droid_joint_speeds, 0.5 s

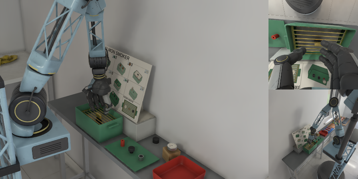R joints 19 24 48 139 -43 24 -33, 464 186 140, 9 7 -99, -14 99 6, 46, tips 0 -36 176, 30 32 178, 0 33 179, -30 32 178. Torso joints 561. Camera -201 -1145 929, 49 76 -42, 85 -53 3

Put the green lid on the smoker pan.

[0.00, -0.01, -0.01, 0.00, 0.01, -0.01, -0.01, 0.69, 0.000, -0.006, 0.003, 0.000, 0.013, 0.003, 0.000, 0.007, 0.002, 0.000, 0.012, 0.002, 0.000]
